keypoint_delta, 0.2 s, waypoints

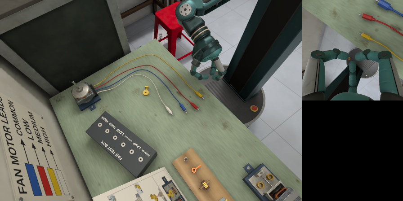R 169 564 381, 25 88 -40, -48 47 74, 18, tips 0 -20 136, 14 8 135, -14 8 135. Base. Camera 623, -9 88 46, 100 10 0

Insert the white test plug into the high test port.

R497501499498504505504498495t500505498i495497497m505497497 B533500500
